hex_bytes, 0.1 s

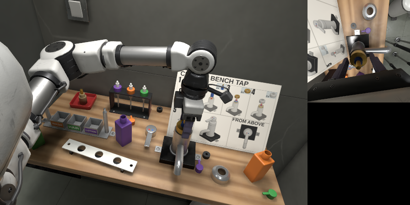R 125 419 426, 0 100 0, -5 0 -100, 62. Base. Camera 557, 5 62 78, 100 -8 0

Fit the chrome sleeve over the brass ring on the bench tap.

8008008008008008006FF800800800
